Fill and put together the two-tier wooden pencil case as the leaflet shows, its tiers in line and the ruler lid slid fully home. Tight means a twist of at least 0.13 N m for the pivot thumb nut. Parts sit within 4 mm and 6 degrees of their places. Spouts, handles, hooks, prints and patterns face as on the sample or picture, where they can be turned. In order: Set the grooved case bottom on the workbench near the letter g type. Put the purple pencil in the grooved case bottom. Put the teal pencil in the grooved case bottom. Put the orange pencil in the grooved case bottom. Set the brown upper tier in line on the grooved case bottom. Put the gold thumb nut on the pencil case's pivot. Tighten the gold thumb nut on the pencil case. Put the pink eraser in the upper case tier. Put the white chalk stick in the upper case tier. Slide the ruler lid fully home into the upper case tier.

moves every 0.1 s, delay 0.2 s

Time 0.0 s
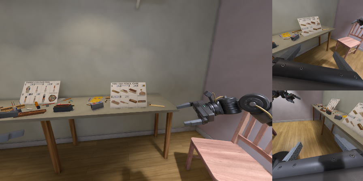C514 R559561357407532516508474596110e639567291 L397547318550525583579525444110e345552203 E500514

hold
R500499500 L500499500
R500495500e500496500 L500496500e500496500
R500491500e500491500 L500491500e500490500
R500486500e500486500 L500486500e500485499
R500482499e500482500 L500482500e500483500
R500479499e500480500 L500479500e500482501
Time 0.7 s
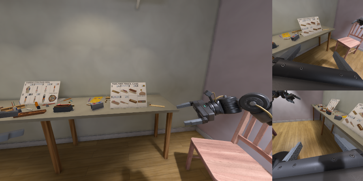C514 R559561357407532516508474596110e639567291 L397547318550525583579525444110e345552203 E500514

R500477500e499479501 L500476500e499482502
R500478500e499479501 L500477499e499481501
R500478500e500478500 L500478500e500479500
R500480500e500480500 L500481500e500479500
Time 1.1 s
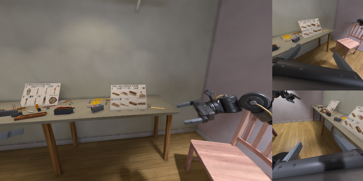C514 R559559357407532516508474596110e638565291 L397545319550525583579525444110e345551204 E500514

R500479500e500479500 L500479500e500479500
R500477500e500478500 L500477500e500478500
R500480500e500480500 L500480500e500479500
R500479500e500479500 L500478500e500479500
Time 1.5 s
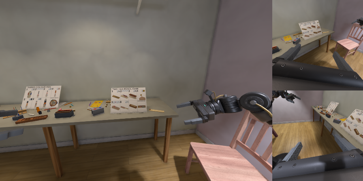C514 R559559357407532516508474596110e638565291 L397545318550525583579525444110e345551204 E500514

R500480500e500480500 L500480500e500480500
R500481500e500480500 L500481500e500480499
R500479500e500479500 L500479499e500479500
R500477500e500477500 L500477500e500477500
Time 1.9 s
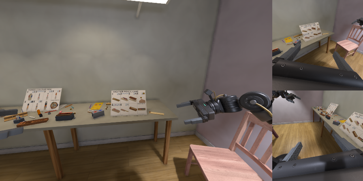C514 R559559357407532516508474596110e638566291 L397545319550525583579525444110e345551204 E500514

R500478499e500478500 L500478500e500477500
R500478500e500478500 L500478500e500477500
R500477500e500477500 L500477500e500477500
R500476500e500476500 L500476500e500476500
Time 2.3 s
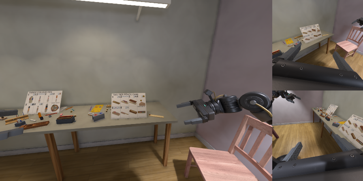C514 R559560357407532516508474596110e638567291 L397545319550525583579525444110e345552204 E500514

R500476500e500476500 L500475500e500476500
R500478500e500478500 L500478500e500478500
R500479500e500479500 L500479500e500479500
R500478500e500478500 L501478500e500479500
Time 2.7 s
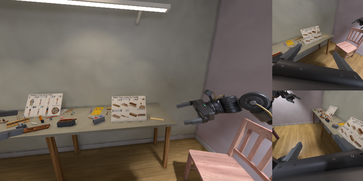C514 R559560357407532516508474596110e638566291 L397545319550525583579525444110e345552204 E500514

R500479500e500480500 L501479500e500480500
R501482499e500483500 L500483499e500483500
R501481500e500481500 L500481499e500481499
R500479500e500478500 L500479500e500478499
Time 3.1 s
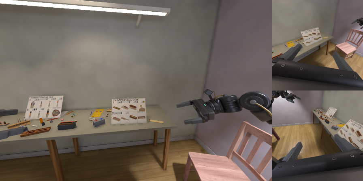C514 R559559357407532516508474596110e638565291 L397545319550525583579525444110e345550204 E500514

R500478500e500478499 L500478500e500477500
R500480500e501479499 L500479500e500478500
R500483500e501481499 L500482500e500478498
R500487500e501485499 L500487500e500482497
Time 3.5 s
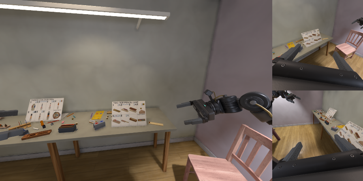C514 R559560357407532516508474596110e638565291 L397545318550525583579525444110e345551204 E500514

R500491500e501490499 L500492500e500489498
hold
hold
L500499500
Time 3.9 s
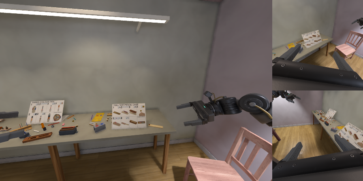C514 R559561358407532516508474596110e639567291 L397547319550525583579525444110e345552204 E500514

hold
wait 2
B502500502
B506500508
B512500517
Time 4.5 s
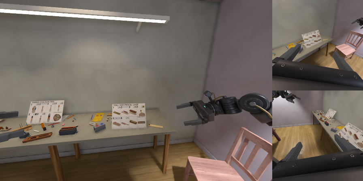C514 R559561358407532516508474596110e639567291 L397547318550525583579525444110e345552204 E500514

B519500526
R498501503 L498501502 B526501535
B533501544
B538502550
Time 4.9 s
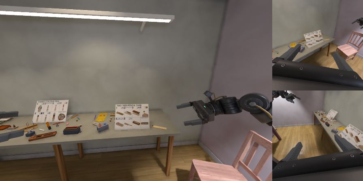C514 R559561358407532517508474596110e637567295 L397547319550525583579525444110e345552203 E500514

B542502555
R498500501 B546503561
B551503567
L498501501 B554504571
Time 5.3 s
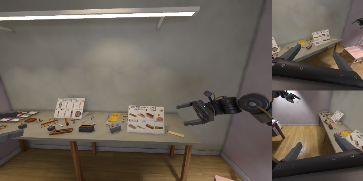C514 R558561358407532516508474596110e636567297 L397547318550525583579525444110e345552202 E500514

L498501502 B556504574
L498500500 B559504578
L498500499 B560504578
B561505580
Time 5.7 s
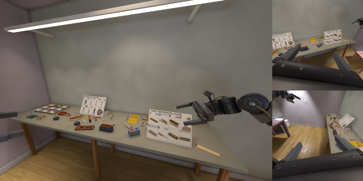C514 R558561358407532516508474596110e638567291 L396547318550525583579525444110e345552203 E500514

B560505579
B559504576
B557504574
R499499499 B555504573
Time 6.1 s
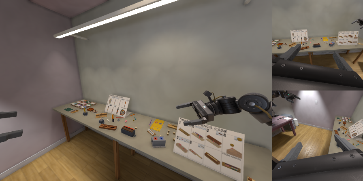C514 R558561358407532516508474596110e638567290 L396547318550525583579525444110e345551202 E500514

B552504568
B548504562
B542503555
L500499498 B538503548
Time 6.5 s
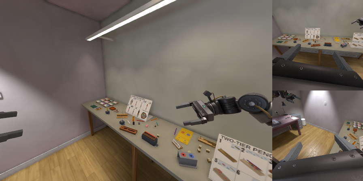C514 R558561358407532516508474596110e636567296 L396547318550525583579525444110e345552201 E500514

R502498496 B533502541
L501499498 B527502534
L501500500 B520501525
B514501518
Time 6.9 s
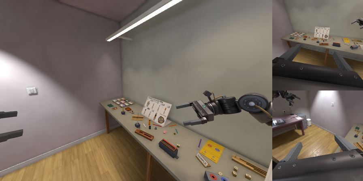C514 R558561358407532516508474596110e638567291 L396547318550525583579525444110e345552203 E500514

R502499497 L501499498 B507501509
B503501502
L502498498 B507501495
B516501486
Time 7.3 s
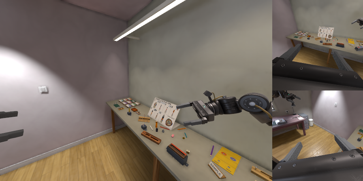C514 R559561357407532516508474596110e639567290 L397547318550525583579525444110e345552203 E500514

B525501475
B533500463
R502502505 L501502506 B540499453
L503500502 B547498446
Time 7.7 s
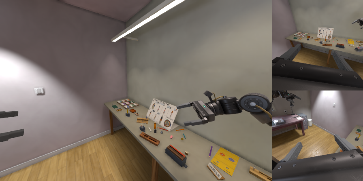C514 R559560358407532517508473596110e639567292 L397546319550525583579525444110e345552205 E500514

L503499500 B554497441
R502501500 B559496436
L501501504 B563496434
B566495433
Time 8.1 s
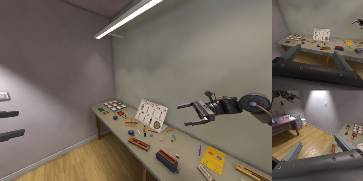C514 R559561357407532516508474596110e639567291 L397547319550525583579525444110e345552205 E500514

B568495431
B569494430
B569494431
B568494434
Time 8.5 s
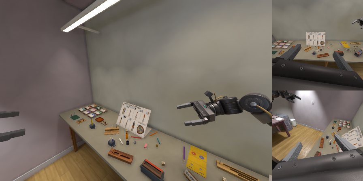C514 R559561357407532516508474596110e640567290 L397547319550525583579525444110e345552204 E500514

B565495440
B563495443
B557495448
B552496453
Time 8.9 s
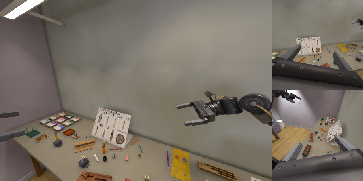C514 R559561357407532516508474596110e641567290 L397547319550525583579525444110e345552211 E500514

B547497460
R500499498 L500499497 B539497467
R498499499 B530498473
L499499496 B523498481
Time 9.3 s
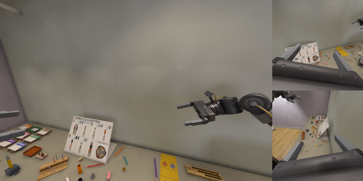C514 R559561357407532516508474596110e639567290 L397547319550525583579525444110e345552204 E500514

B515498489
R499498498 L498499496 B506498496
hold
hold
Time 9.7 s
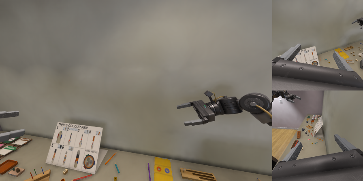C514 R559561357407532516508474596110e638567290 L397547319550526583579525444110e345552203 E500514

hold
hold
hold
hold
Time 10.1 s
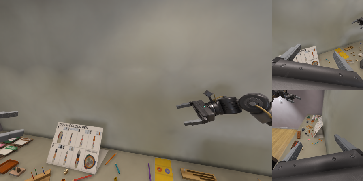C514 R559561358407532516508474596110e639567291 L397547319550525583579525444110e345552204 E500514

hold
hold
B500500500 E500507
E500529
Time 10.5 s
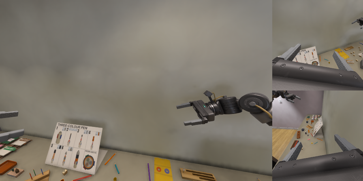C514 R559561357407532516508474596110e639567290 L397547318550525583579525444110e345552203 E500514

E501562
E501593
E501612
E501613
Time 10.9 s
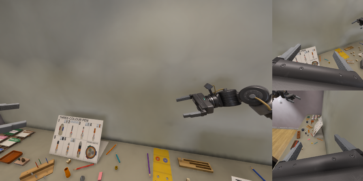C520 R559558358407532516508474596110e639564290 L397544319550525583579525444110e345549204 E500520

E501596
E501563
hold
hold
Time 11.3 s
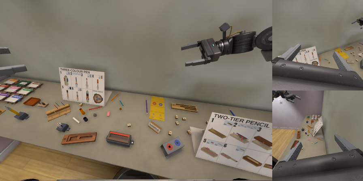C550 R560546362407532517509474596110e639552294 L398532325551525582579525443110e345536210 E500550

hold
hold
hold
hold
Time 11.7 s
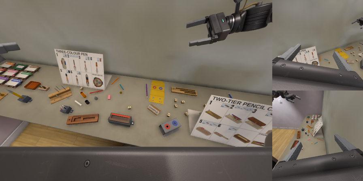C554 R560544363407532518509474596110e639550295 L398530326551525582578525443110e345535212 E500554

R505512501499500498466
R510526501497501495500
R516540502495501492500
R521550503494501489500
R523556503494502488500
